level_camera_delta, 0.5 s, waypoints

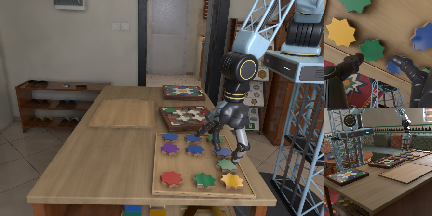R 226 404 712, 0 100 0, -46 0 89, 58, tips 0 -42 176, 30 123 159, 0 40 178, -30 125 157. Base. Camera 466, 1 34 94, 100 -4 0

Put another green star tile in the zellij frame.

R505513488500501500499t500500500i500503497m500500500r500500500 B500500500
